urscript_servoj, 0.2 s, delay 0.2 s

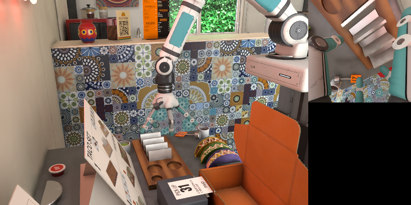R joints 10 44 111 7 26 74, 535 -66 926, -1 6 -100, 0 -100 -6, 104, tips 0 -64 147, 109 -36 133, 35 48 147, -33 46 147, -113 -37 129. Torso joints 832. Base. Camera 819 860 1360, -23 -92 -32, -97 25 -2
servoj([0.1687, 0.7676, 1.9313, 0.1242, 0.4592, 1.2884])
rq_move(88)
set_thumb([0.000, -0.064, 0.147])
set_index([0.109, -0.036, 0.133])
set_middle([0.035, 0.048, 0.147])
set_ring([-0.033, 0.046, 0.147])
set_little([-0.113, -0.037, 0.129])
set_torso([0.832])
set_base([0.000, 0.000, 0.0000])

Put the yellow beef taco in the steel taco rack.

servoj([0.1399, 0.7113, 2.0326, 0.1156, 0.4087, 1.3232])
rq_move(138)
set_thumb([0.000, -0.051, 0.147])
set_index([0.113, -0.037, 0.129])
set_middle([0.024, 0.033, 0.147])
set_ring([-0.022, 0.031, 0.147])
set_base([0.000, 0.000, -0.0001])
